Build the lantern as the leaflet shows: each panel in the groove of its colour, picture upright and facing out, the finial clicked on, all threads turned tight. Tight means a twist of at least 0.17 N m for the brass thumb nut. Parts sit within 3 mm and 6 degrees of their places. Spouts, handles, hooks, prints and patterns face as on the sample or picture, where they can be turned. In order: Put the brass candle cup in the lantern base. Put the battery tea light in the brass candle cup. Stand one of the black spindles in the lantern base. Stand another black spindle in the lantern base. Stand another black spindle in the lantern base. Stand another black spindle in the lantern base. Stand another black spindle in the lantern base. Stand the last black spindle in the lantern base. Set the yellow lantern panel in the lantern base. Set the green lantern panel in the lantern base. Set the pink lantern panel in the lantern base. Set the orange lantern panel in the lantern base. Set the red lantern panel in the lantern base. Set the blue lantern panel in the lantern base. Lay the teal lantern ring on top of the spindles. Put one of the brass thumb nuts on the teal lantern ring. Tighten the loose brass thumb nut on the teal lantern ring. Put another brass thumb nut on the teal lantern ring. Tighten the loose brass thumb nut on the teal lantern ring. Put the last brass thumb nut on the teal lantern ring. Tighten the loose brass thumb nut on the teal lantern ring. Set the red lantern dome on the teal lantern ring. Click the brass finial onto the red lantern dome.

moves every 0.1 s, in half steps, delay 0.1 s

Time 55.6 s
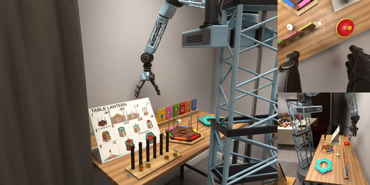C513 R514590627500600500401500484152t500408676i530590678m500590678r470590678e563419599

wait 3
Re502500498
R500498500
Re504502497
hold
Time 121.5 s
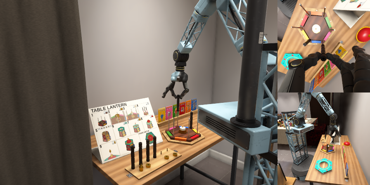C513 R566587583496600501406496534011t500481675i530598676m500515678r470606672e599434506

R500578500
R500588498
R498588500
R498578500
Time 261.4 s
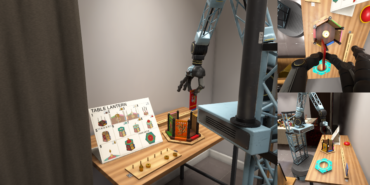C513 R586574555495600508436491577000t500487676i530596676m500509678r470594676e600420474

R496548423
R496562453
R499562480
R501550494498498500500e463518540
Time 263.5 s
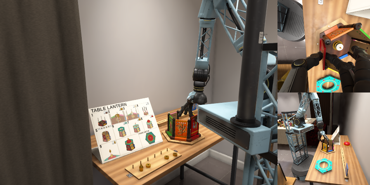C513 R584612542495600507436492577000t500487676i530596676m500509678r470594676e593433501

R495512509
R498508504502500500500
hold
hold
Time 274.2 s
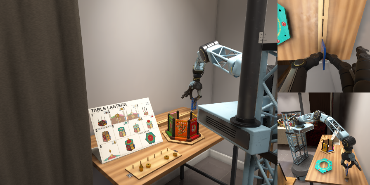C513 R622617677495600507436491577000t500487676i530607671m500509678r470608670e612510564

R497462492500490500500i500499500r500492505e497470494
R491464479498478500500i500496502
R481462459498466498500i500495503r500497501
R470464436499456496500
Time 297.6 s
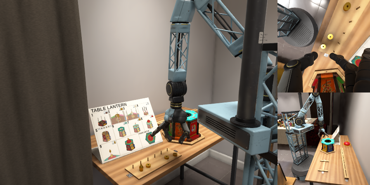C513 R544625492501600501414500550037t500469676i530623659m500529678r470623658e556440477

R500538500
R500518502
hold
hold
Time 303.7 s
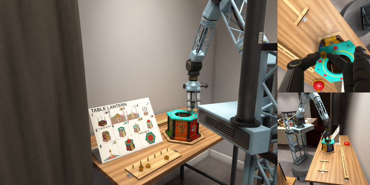C513 R588601574500600500485500401019t500477675i530606672m500519677r470602674e607436512

R498508500
R496516499
R496514499
hold
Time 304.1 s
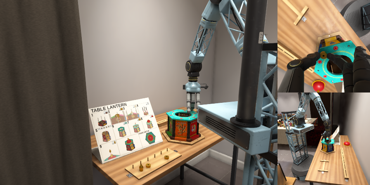C513 R588603574500600500485500401019t500477675i530606672m500519677r470602674e606437513

hold
hold
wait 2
R500502500
R500504502
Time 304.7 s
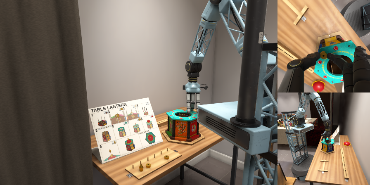C513 R588603574500600500485500401019t500477675i530606672m500519677r470602674e606437513

R500508502
R500508500
R500510498
R500508500
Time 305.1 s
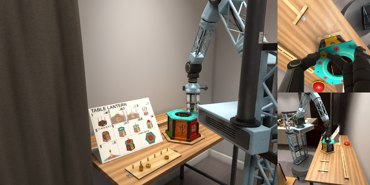C513 R588605574500600500485500401018t500478675i530606672m500519677r470602674e606438514

R500498500
hold
hold
hold
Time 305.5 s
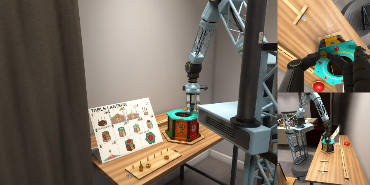C513 R588605574500600500485500401018t500478675i530606672m500520677r470602674e606438514

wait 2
R500500500500544500500
R500500500500588500500
R500500500500614500500
R500500500500616500500e445504487
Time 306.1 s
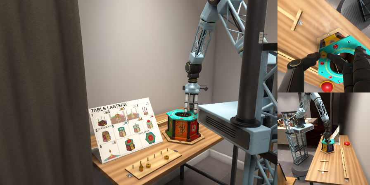C513 R588605574500600500458500409018t500478675i530606672m500520677r470602674e603438513

R500500500500616500500
R500500498500614500500
R500500498500614500500e445508485
R500500498500614500500
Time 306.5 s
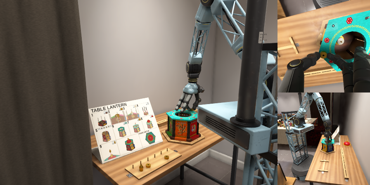C513 R588605574500600501405500468018t500477675i530606672m500519677r470602674e593439511

R498500500500616500500
R498500498500616500500e441516486
R498502498500612500500
R498502498500610500500e439520486
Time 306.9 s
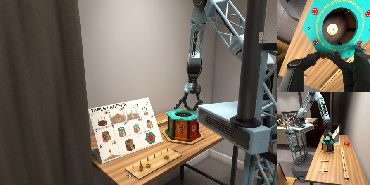C513 R588605574500600501411500546018t500477675i530606672m500519677r470602674e582441508

R498500498500610502500
R498500498500610502500
R498500498500606500500e441526486
R498502500498604500500
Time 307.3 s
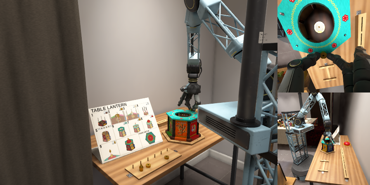C513 R588605574500600501468499595018t500477675i530606672m500519677r470602674e571444505

R496502499498604500500
R498502500500604500500e442532484
R498500498500604500500
R498502498500602500500
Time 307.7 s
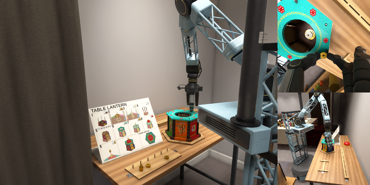C513 R588605574500600500540500592018t500477675i530606672m500519677r470602674e559450502

R498502500500600500500e447536487
R498500500500600500500
R498502500500600500500e447540489
R500502500500598500500
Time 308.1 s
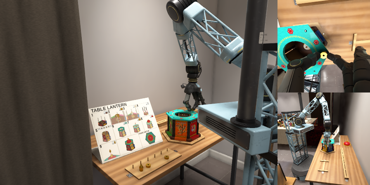C513 R588605574500600500590500544019t500478675i530606672m500520678r470602674e549457499

R500502500500596500500
R500502500498596500500e457540490
R500502500498596500500
R500502500500596500500e459542491
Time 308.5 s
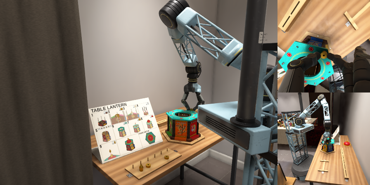C513 R588605574500600500597500477018t500478675i530606672m500520678r470602674e540464497

R500500498500596500500
R502502498500596500500e465540493
R502502500500572500500
R502502500500536500500
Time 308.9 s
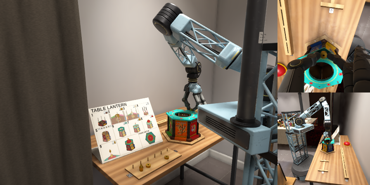C513 R588605574500600500562500422018t500478675i530606672m500520678r470602674e532472495

R502500500
hold
hold
R500500500500504500500t500505498i500502499m500493498r500504498
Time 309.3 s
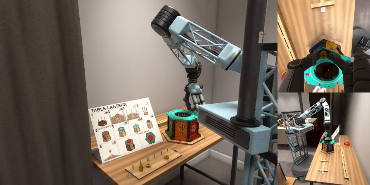C513 R588605574499600500549500413018t500478675i530606672m500519677r470602674e531474495

R502500500500502500500t500501500i500501500m500498500r500501499
R502498500500470500500t500499500m500501500r500499500
R500496500500430500500r500499501e520476503
R500496500500408500500t500499500m500501500
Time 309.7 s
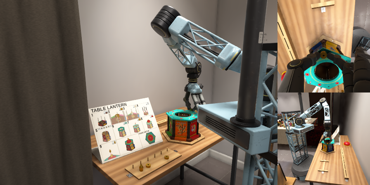C513 R588605574500600500553500415020t500477676i530606671m500520678r470603673e532473495

R500498500500404500500t500499500m500501500
R500498500500404500500t500496500i500504498m500504500r500503498e537462509
R502500500500404500500
R500500500500404500500t500497500i500506496r500507496
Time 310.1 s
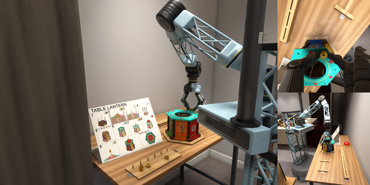C513 R588604574500600500594500465024t500475676i530606672m500523678r470603673e538465497

R498498500500404500500i500511492m500502500r500512491e541462507
R500498500500404500500i500512491r500511492
R500500498500402500500i500510491r500507495e543466510
R500500500500400500500i500508493r500514489
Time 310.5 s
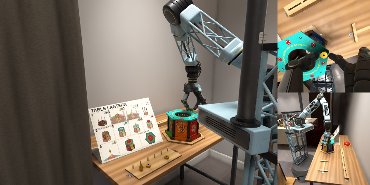C513 R588604574500600499595500531030t500472676i530615665m500526678r470611668e547458499

R502500500500398500500i500505496r500511491
R500498500500396500500i500503497r500506495e553466511
R500498498500396500500i500505496r500503497
R500500498500396500500e551470511
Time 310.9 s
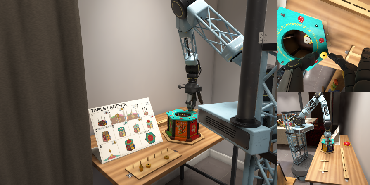C513 R588604574501600500552500586030t500472676i530621660m500526678r470623659e557451501

R502500500500394500500i500503497
R502500500500392500500r500504496e555474515
R500498500500392502500
R500498500500392502500e555478513
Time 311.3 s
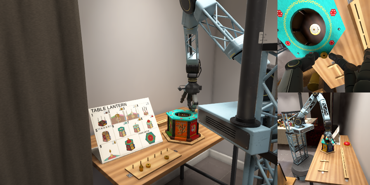C513 R588604574501600500480500598030t500472676i530624658m500526678r470621660e568445504

R502500500500390500500
R502500500500388500500
R500500500500388500500
R502498502500388500500e555486513
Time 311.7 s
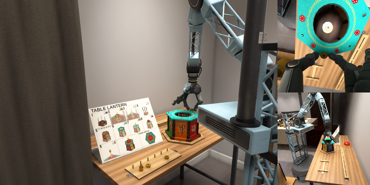C513 R588604574500600500417500556030t500472676i530624657m500526678r470622660e579441507

R500500500500388500500
R500500500500386500500
R500498500500386500500e551492513
R502498500500386500500
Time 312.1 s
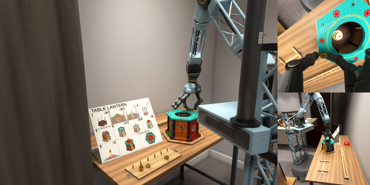C513 R588604574500600500402500481030t500472676i530624657m500526678r470622660e590439510

R500500500500386500500
R500500500500384500500r500503497e553496515
R502502500500382502500t500504500m500496500
R500502500500384500500t500507500m500492500e548502516
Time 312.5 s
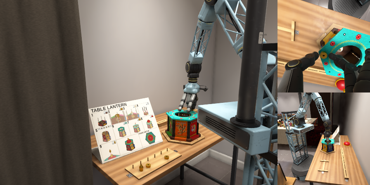C513 R588604574500600500446500416030t500472676i530624657m500526678r470622660e600438512

R500504500500412500500m500493500
R498502500500454500500t500503499i500499501m500495498r500503498
R498500500500506500500t500505498i500495505m500492497r500499500e515500506
R500500500500550500500t500507498i500493506m500489496r500495504e496500499
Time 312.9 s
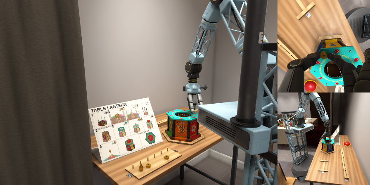C513 R588605574500600500504500400020t500477676i530624657m500521678r470621660e608438515

R500500500500574502500t500507498i500493506m500490497r500492506
R498500500500592502500t500507498i500492506m500489497r500492506
R500500500500606500500i500492506r500492506e451500488
R500500500498616500500i500492506r500492505
